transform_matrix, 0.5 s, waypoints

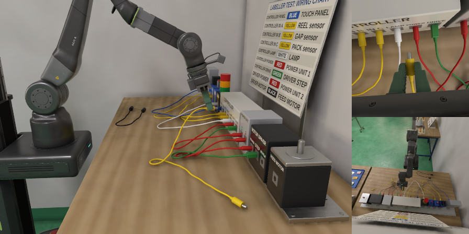R 634 -68 976, 32 -1 -95, -3 -100 0, 13. Base. Camera 455 -1025 1242, 6 95 -30, 100 -7 -1
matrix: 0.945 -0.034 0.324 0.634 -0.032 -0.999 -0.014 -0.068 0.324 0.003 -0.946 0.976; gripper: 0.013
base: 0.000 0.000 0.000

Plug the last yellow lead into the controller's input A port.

matrix: 0.949 -0.010 0.314 0.649 -0.010 -1.000 -0.003 0.062 0.314 0.000 -0.949 0.953; gripper: 0.000
